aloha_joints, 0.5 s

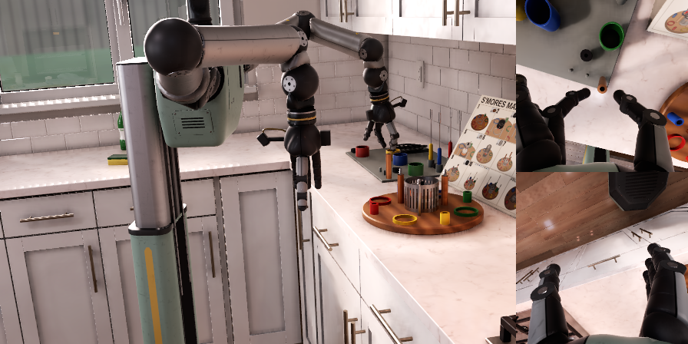R joints 157 74 -146 140 -84 16 59, 338 -358 193, 0 0 -100, 0 100 0, 126, tips 0 -75 145, 23 74 147, 0 74 147, -23 74 147. L joints 116 54 -127 104 -71 0 -104, 549 380 122, 16 12 -98, 49 -87 -3, 34, tips 0 27 145, 23 -102 129, 0 -25 146, -23 -100 131. Torso joints 825. Base. Camera 448 -1605 573, -16 95 -26, 99 15 -7
[2.032, 0.945, -2.219, 1.813, -1.231, -0.008, -1.820, 0.27, 0.000, 0.027, 0.145, 0.023, -0.102, 0.129, 0.000, -0.025, 0.146, -0.023, -0.100, 0.131, 2.732, 1.290, -2.554, 2.446, -1.473, 0.287, 1.026, 1.00, 0.000, -0.075, 0.145, 0.023, 0.074, 0.147, 0.000, 0.074, 0.147, -0.023, 0.074, 0.147, 0.825, 0.000, 0.000, 0.000]

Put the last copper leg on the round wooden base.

[1.978, 0.941, -2.226, 1.801, -1.187, -0.043, -1.823, 0.27, 0.000, 0.027, 0.145, 0.023, -0.102, 0.129, 0.000, -0.025, 0.146, -0.023, -0.103, 0.128, 2.733, 1.291, -2.554, 2.447, -1.474, 0.287, 1.026, 1.00, 0.000, -0.075, 0.145, 0.023, 0.074, 0.147, 0.000, 0.074, 0.147, -0.023, 0.074, 0.147, 0.825, 0.000, 0.000, 0.000]
